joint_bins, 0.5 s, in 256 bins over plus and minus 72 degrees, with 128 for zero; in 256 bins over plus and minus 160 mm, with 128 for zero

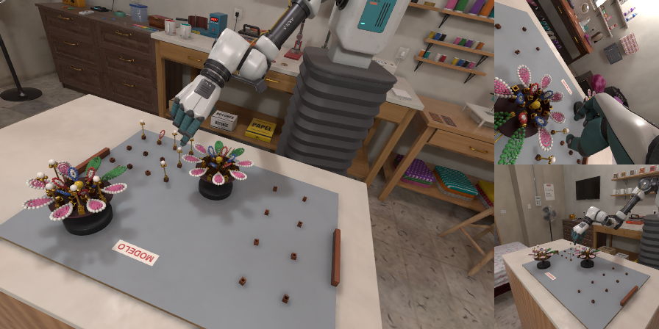R joints 16 32 95 10 -72 3, 514 -483 148, 2 -33 -94, 99 -12 6, 16, tips 15 25 124, 15 69 125, 6 43 73, -10 40 65, -21 39 59. Torso joints 459. Base. Camera 1015 -361 475, -80 5 -60, -7 98 16

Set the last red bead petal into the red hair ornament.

124 135 131 128 118 166 31 128 130 128 128 126 128 128 128 127 128 128 128 128 128 128 128 128 128 128
